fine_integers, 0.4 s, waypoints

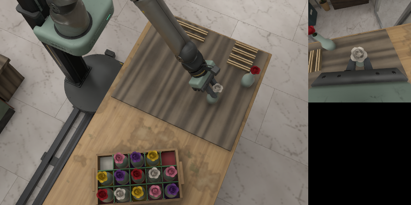R 709 -62 947, 66 -9 -74, -14 -99 -1, 21. Base. Camera 665 -517 1946, -14 30 -94, 91 42 0
70855,-6185,94747,28837,-2024,11107,2074,0,0,0

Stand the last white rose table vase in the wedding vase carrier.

57730,-11844,101089,28387,-3369,10935,0,2,-15,0
